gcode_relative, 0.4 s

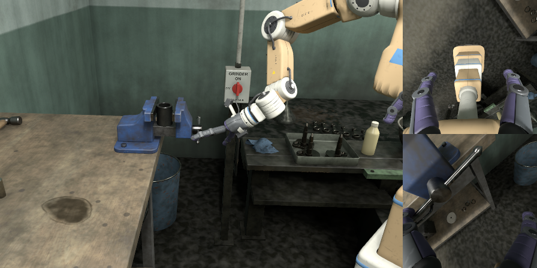R 239 -608 894, 43 -64 -64, -88 -16 -44, 126, tips 0 -102 126, 0 102 129. L 283 -25 1159, 0 0 -100, 0 -100 0, 126, tips 0 75 146, 0 -74 147. Camera 957 83 1400, -64 -64 -43, -72 70 3

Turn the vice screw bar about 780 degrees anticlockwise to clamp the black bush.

T1 G91 G1 X-22.4 Y-23.8 Z-49.0
T1 M100 (thumb) 0.0 1.1 0.4
T2 G91 G1 X0.0 Y-0.1 Z0.0
